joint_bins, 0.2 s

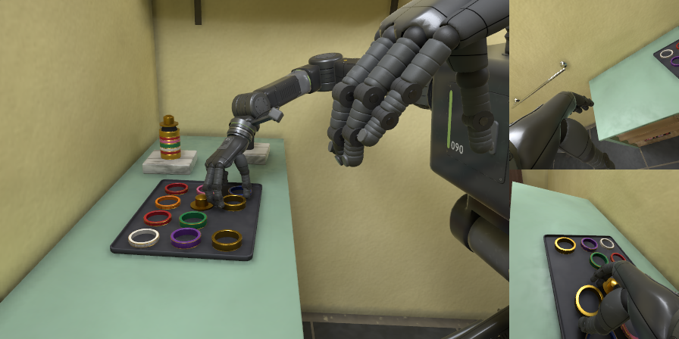R joints 95 66 -99 106 99 -39 4, 496 -219 805, -12 24 -96, 83 56 4, 65, tips 15 7 125, 24 86 126, 7 86 125, -10 41 66, -21 39 59. L joints 9 116 34 122 105 -75 45, 396 302 1092, 0 0 -100, -100 0 0, 96, tips 15 12 123, 21 -106 124, 4 -106 125, -13 -107 122, -28 -104 102. Torso joints 187. Base. Camera 562 578 1179, -13 -92 -36, -99 13 2

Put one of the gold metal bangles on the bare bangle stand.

126 128 128 127 128 130 127 172 128 128 128 128 128 128 128 128 128 128 128 128 128 128 128 128 128 128 128 128 128 128 255 128 128 128 128 128 128 128 128 128 128 128 128 128 128 128 128 128 128 128
